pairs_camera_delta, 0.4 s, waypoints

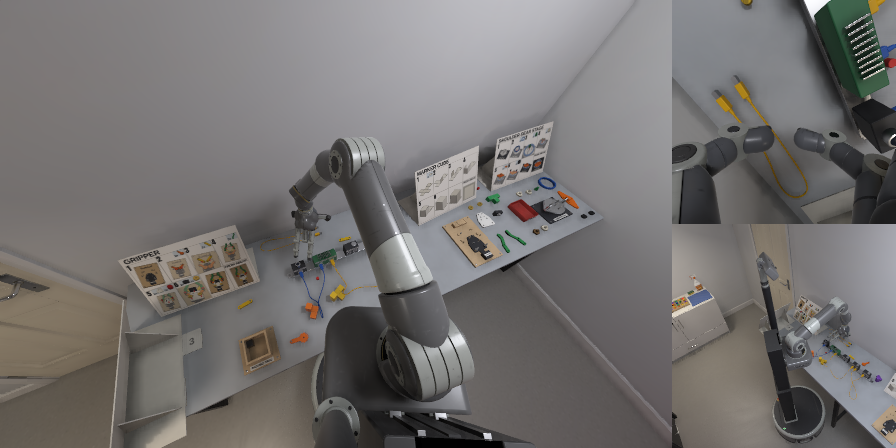R -123 46 1088, 0 58 81, -17 80 -58, 18, tips 0 -22 157, 30 125 157, 0 20 160, -30 125 157. Base. Camera 1043, 0 -56 -83

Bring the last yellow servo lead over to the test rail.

position x=-97 y=-5 z=+18 rotation rx=+1.8 ry=-8.7 rz=-12.6 grip=-1 thumb thumb_x=+0 thumb_y=+0 thumb_z=+0 index index_x=+0 index_y=+0 index_z=+0 middle middle_x=+0 middle_y=+0 middle_z=+0 ring ring_x=+0 ring_y=+0 ring_z=+0 | base forward=+0 left=+0 turn_left=+0.0
